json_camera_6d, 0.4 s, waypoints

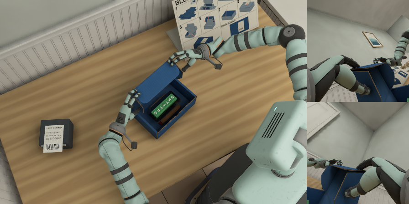R 94 -138 1293, -73 66 20, -54 -36 -76, 68, tips 13 2 105, 17 77 106, 5 87 105. L -59 1 1234, 53 -49 69, 2 83 56, 65, tips 11 -4 106, 18 -76 106, 4 -86 105. Base. Camera 1323, -2 -41 -91
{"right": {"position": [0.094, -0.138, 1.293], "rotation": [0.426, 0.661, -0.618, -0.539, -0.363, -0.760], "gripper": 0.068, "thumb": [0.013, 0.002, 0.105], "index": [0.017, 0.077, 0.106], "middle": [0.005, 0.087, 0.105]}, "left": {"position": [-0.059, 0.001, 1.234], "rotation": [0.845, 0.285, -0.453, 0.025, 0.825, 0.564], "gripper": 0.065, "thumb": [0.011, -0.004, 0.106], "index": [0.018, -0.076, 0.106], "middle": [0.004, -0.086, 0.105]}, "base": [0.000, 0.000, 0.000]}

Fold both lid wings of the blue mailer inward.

{"right": {"position": [0.089, -0.158, 1.286], "rotation": [0.499, 0.672, -0.547, -0.648, -0.130, -0.751], "gripper": 0.061, "thumb": [0.013, 0.005, 0.106], "index": [0.017, 0.075, 0.106], "middle": [0.004, 0.082, 0.106]}, "left": {"position": [-0.075, -0.009, 1.222], "rotation": [0.821, 0.380, -0.427, -0.188, 0.885, 0.426], "gripper": 0.062, "thumb": [0.013, -0.004, 0.106], "index": [0.018, -0.075, 0.106], "middle": [0.004, -0.081, 0.106]}, "base": [0.000, 0.000, 0.000]}
